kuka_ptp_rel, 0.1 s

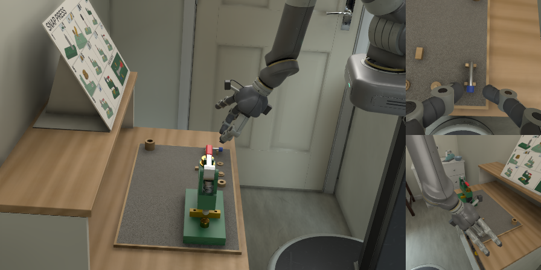R joints -44 43 -30 142 -7 -36 132, 500 84 846, 50 3 -86, 16 -98 6, 25, tips 0 -26 176, 30 125 157, 0 23 178, -30 119 162. Torso joints 812. Camera 390 1464 1546, 11 -88 -46, -98 -17 7

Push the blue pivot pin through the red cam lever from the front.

PTP_REL {A1 0.12, A2 0.83, A3 0.33, A4 -0.27, A5 0.59, A6 -0.57, A7 0.10}
GRIP(25.0)
